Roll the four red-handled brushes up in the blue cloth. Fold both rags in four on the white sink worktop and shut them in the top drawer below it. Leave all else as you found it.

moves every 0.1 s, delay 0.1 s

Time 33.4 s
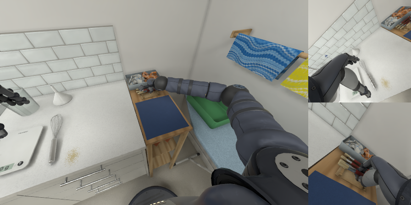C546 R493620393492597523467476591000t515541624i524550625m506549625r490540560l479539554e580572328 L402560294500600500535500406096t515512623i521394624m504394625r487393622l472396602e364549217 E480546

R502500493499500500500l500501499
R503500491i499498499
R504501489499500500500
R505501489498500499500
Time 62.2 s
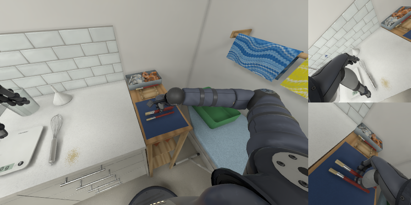C546 R510621351500600501466499594007t515535624i524557625m506557626r490543556l478542551e599570319 L402560294500600500535500406096t515512623i521394624m504394625r487393622l472396602e364549217 E480546

R507503482
R506503484
R505505485e506498496
R504507488
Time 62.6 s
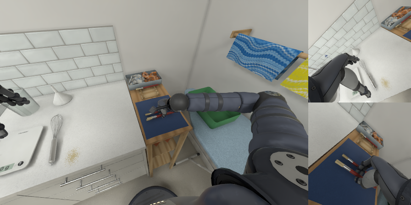C546 R512623344500600501466500594007t515535624i524557625m506557626r490543556l478542551e602571316 L402560294500600500535500406096t515512623i521394624m504394625r487393622l472396602e364549217 E480546

R503508491t500510497i499496499
R502511494
R501512498
R501508500
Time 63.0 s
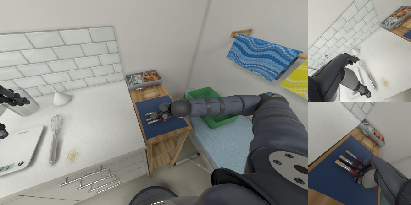C546 R514628340500600500466500594007t515535624i523558625m506557626r490543556l478542551e603572315 L402560294500600500535500406096t515512623i521394624m504394625r487393622l472396602e364549217 E480546

R500503500
hold
hold
R499500500
hold
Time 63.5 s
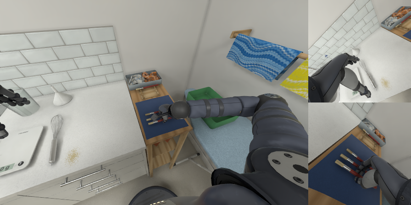C546 R514629340500600500466500594007t515535624i523558625m506557626r490543556l478542551e603572314 L402560294500600500535500406096t515512623i521394624m504394625r487393622l472396602e364549217 E480546

hold
R500500500
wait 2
Rt500505498i500498499m500498499
Rt500501500i500499500m500499500
Rt500498500i500502500m500501500
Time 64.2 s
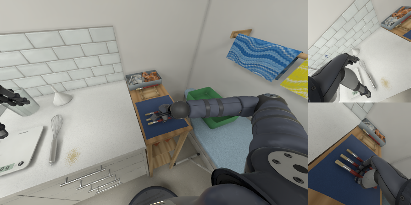C546 R513629341500600500466500594008t515535624i523558625m506557626r490543556l478542551e603573315 L402560294500600500535500406096t515512623i521394624m504394625r487393622l472396602e364549217 E480546

Rt500497500i500503500m500503500
Rt500497500i500504500m500504500
Rm500503500
Rt500499500m500503500r500499502l500499501
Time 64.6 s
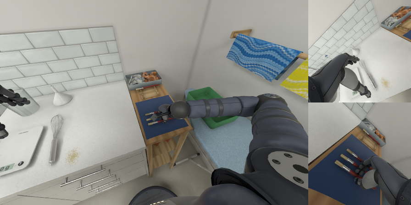C546 R513629341500600500466500594014t515532624i524561626m506560626r490543556l478542551e603573315 L402560294500600500535500406096t515512623i521394624m504394625r487393622l472396602e364549217 E480546

hold
Rl500500501
hold
hold
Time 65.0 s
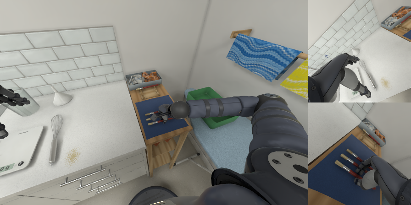C546 R513629341500600500466500594017t515531624i524562626m506563626r490542557l478541552e603573315 L402560294500600500535500406096t515512623i521394624m504394625r487393622l472396602e364549217 E480546

hold
R500492500m500501499
R500483500
R499479502500499501500m500499500r500500502l501498502
